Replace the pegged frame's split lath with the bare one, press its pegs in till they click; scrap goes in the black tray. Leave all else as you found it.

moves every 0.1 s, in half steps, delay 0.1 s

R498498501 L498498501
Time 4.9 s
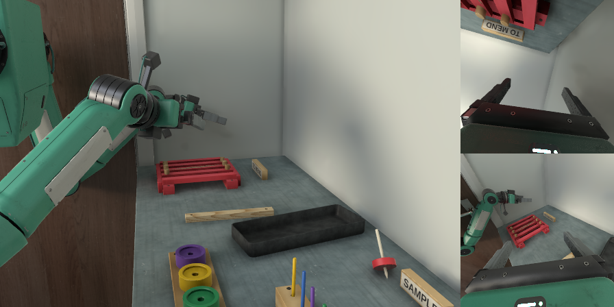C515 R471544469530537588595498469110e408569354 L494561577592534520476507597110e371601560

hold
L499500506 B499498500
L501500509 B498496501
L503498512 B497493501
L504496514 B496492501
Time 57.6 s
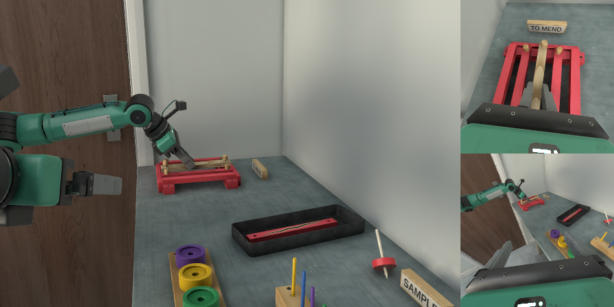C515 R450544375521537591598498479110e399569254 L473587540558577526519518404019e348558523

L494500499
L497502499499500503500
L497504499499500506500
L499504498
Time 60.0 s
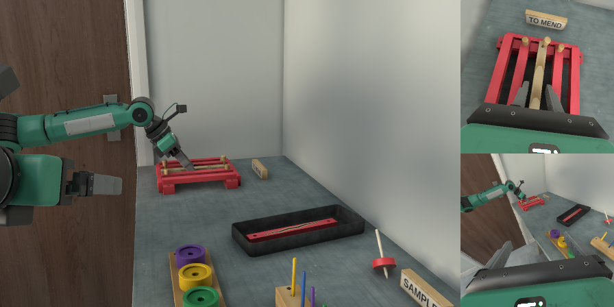C515 R450544375521537591598498479110e399569254 L473590540559580512519501402036e348558522

L497472499
L506452501
L521432503
L546432509501500497500
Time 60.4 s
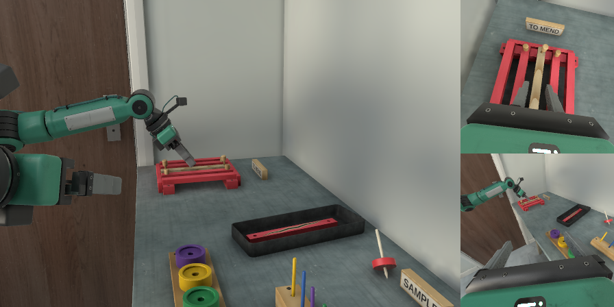C515 R450544375521537591598498479110e399569254 L474581541559580512519501402036e351555524

L575448514501500494500
L591476516500500493500
L591498516500500493500
L567516512501498494500
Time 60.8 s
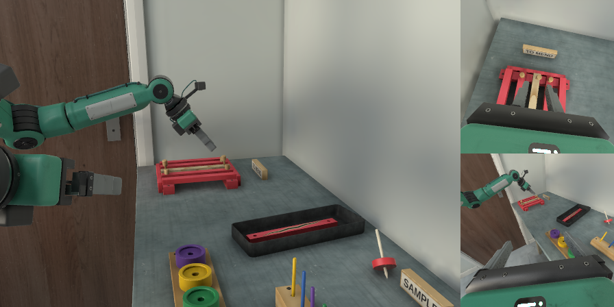C515 R450544375521537591598498479110e399569254 L494575544563577512519500402036e368553519

L532528506
L508530502
L498522501
L497510499
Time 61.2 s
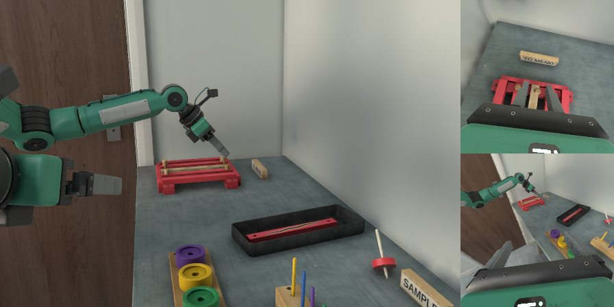C515 R450544375521537591598498479110e399569254 L497580545563576513520500402036e372554516

L497504499
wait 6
L497498499
hold
hold
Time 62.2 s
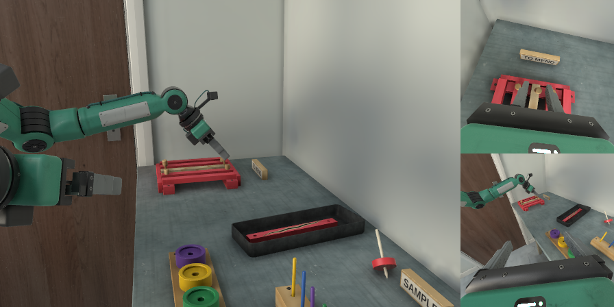C515 R450544375521537591598498479110e399569254 L497581545563576513520500402036e372554516

hold
L497498499500500500464
hold
hold
hold
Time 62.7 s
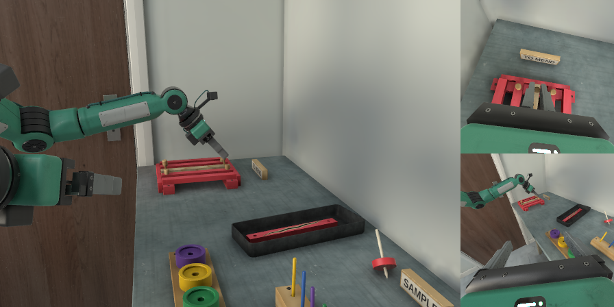C515 R450544375521537591598498479110e399569254 L496581545563576513520500402012e372554516

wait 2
L502498499499500506500
L503498501497500514500
L506498501496500517500
L503500501498500515500
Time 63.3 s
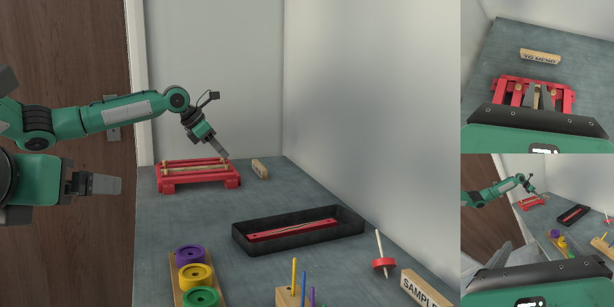C515 R450544375521537591598498479110e399569254 L497581545558581512520500402012e377551515

L500504500499500510500
L497510499
L497518499
L498526501
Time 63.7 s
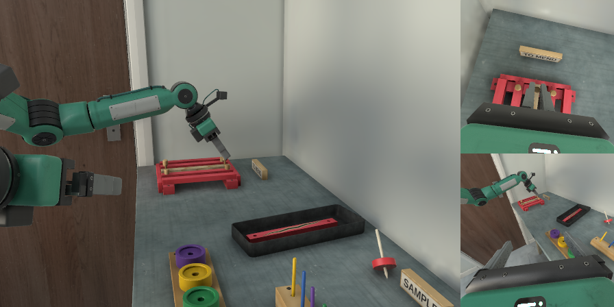C515 R450544375521537591598498479110e399569254 L498583545553584511520500402011e379550515

L500530500
L500534500
L500532500
hold
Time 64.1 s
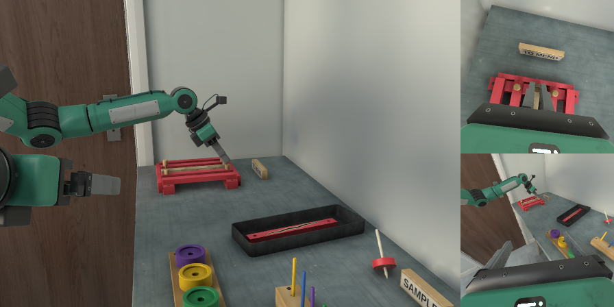C515 R450544375521537591598498479110e399569254 L498586545554583511520500402011e379551514

hold
L498512501
L498502501
hold
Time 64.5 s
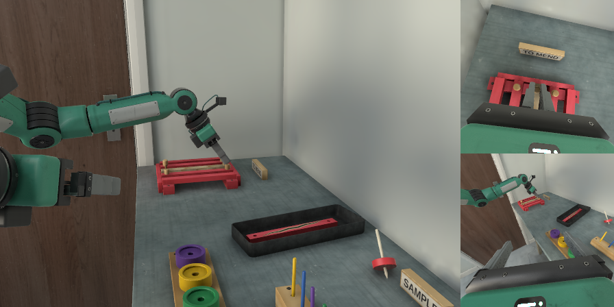C515 R450544375521537591598498479110e399569254 L498586545554584511520500402011e379551514

hold
hold
hold
L498500501500500500524
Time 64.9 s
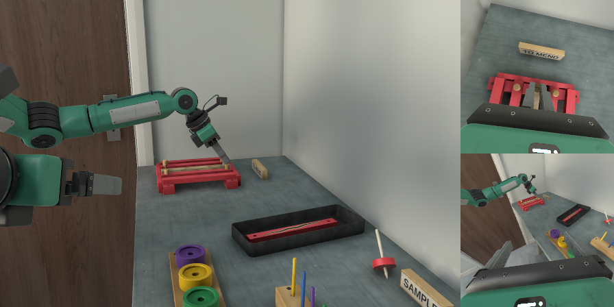C515 R450544375521537591598498479110e399569254 L498586545553584510519500402011e379551514

hold
hold
hold
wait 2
L498494497
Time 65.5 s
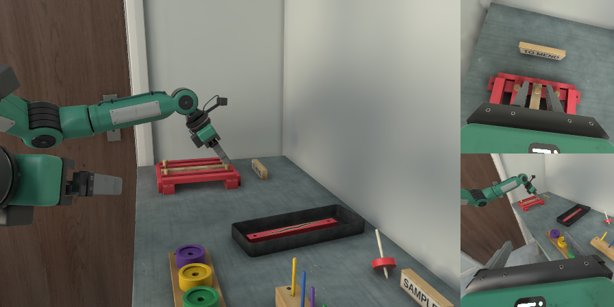C515 R450544375521537591598498479110e399569254 L498586546553584511519500402035e379551514

L499480498
L494464499e497486511
L470450493
L440448488501500497500
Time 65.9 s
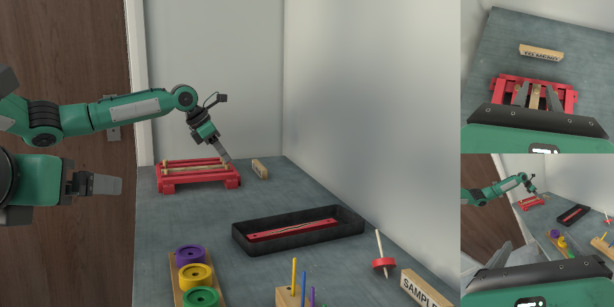C515 R450544375521537591598498479110e399569254 L497581545553584511520500402035e376549517

L414460483501500494500
L395476479502500492500
L386490477501500490500
L389494477501502490500
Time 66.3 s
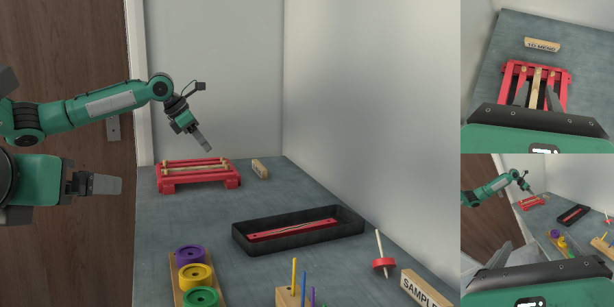C515 R450544375521537591598498479110e399569254 L478574542557581512520501402035e353553525

L394502477502502492500
L404512478501500494500
L436524484
L467532492
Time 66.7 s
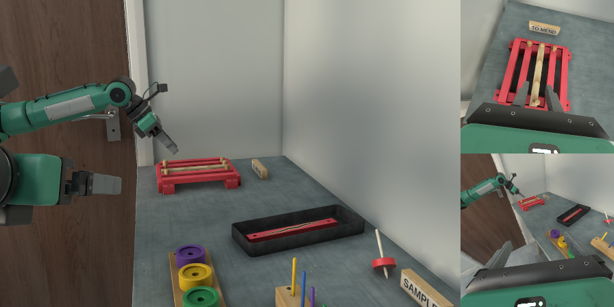C515 R450544375521537591598498479110e399569254 L457576537561578513520501402035e331551529

L489530497
L496520500
hold
L496500498
